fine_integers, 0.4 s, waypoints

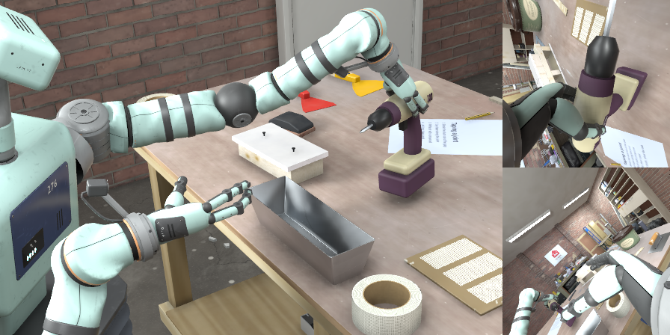R 449 -70 332, 14 99 8, 99 -15 3, 81, tips 13 -10 103, 18 89 104, 3 90 105. L 664 521 220, 4 68 -73, -79 47 39, 48, tips 17 -11 104, 18 -71 106, 3 -72 106. Camera 777 -922 823, -27 85 -46, 96 26 -7
44902,-6985,33154,-12409,-11111,-13779,8060,1259,-1032,10331,1784,8896,10429,338,8961,10529,66393,52056,22029,-11426,23729,8966,4798,1706,-1127,10441,1813,-7140,10581,304,-7231,10553

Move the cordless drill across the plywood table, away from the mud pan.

44788,-7072,33177,-12386,-11107,-13802,8060,1258,-1031,10331,1785,8896,10429,337,8960,10529,63151,57007,22350,-5197,24782,7061,3303,1634,-5006,9098,1689,-4250,9953,352,-5532,10210
